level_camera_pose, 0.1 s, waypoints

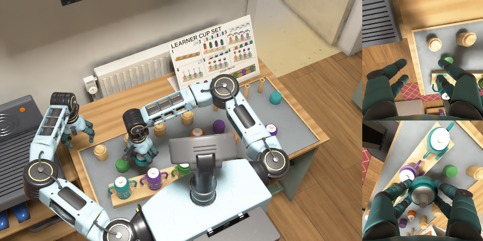R -174 1209 721, 1 100 0, -87 1 49, 38, tips 19 -26 130, 19 28 131, -19 28 131, -19 -27 131. L -414 1193 794, 1 100 0, 96 -1 29, 60, tips 18 38 131, 19 -39 131, -19 -38 131, -19 38 131. Base. Camera 1403, -2 81 59, 100 3 0
R456802430501600500413501549038t500500500i500500500m500500500r500500500 L396798449501600500596499529060t500500500i500500500m500500500r500500500 B500500500

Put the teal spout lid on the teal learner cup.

R437803415500600500402500518024t499520493i500466485m500466485r500534486 Lm500499500
